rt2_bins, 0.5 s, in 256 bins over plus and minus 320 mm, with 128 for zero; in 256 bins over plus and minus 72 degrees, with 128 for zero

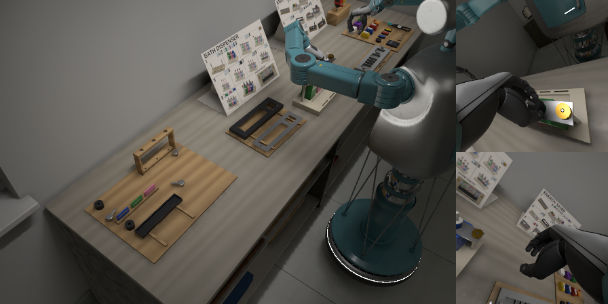R 618 -168 243, -1 0 -100, 98 20 -1, 28, tips 15 25 124, 24 68 126, 7 68 125. L 528 142 163, 0 -1 -100, 41 91 -1, 24, tips 16 -28 124, 25 -67 125, 5 -66 125. Base. Camera -560 1183 1139, 61 -34 -72, -48 -87 1

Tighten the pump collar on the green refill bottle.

0 128 128 128 128 128 128 180 128 128 128 128 128 128 128 128 128 128 128 128 128 128 131 225 128 138 131 129 123 129 128 123 130 128 128 128
